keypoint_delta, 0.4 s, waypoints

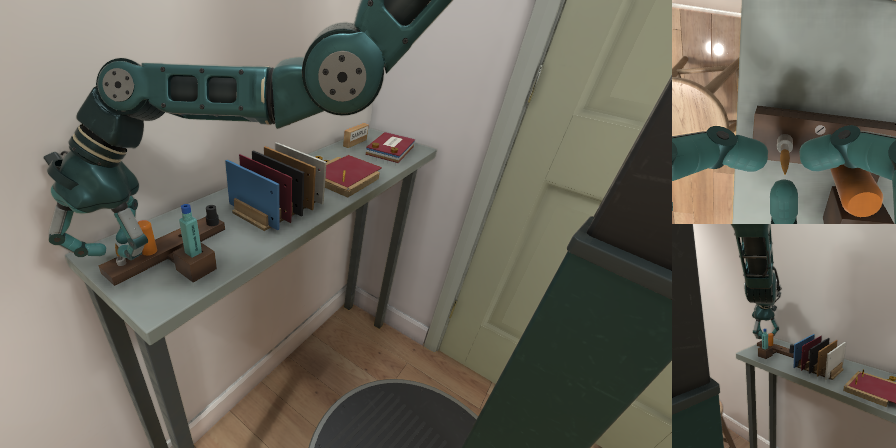R -303 370 443, 0 100 0, 86 0 50, 24, tips 0 -21 136, 18 10 137, -17 10 136. Base. Camera 412, 4 55 83, 100 -8 0

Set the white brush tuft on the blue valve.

R501525500504499503496499499t500501500i500500499m501500500 B500500500
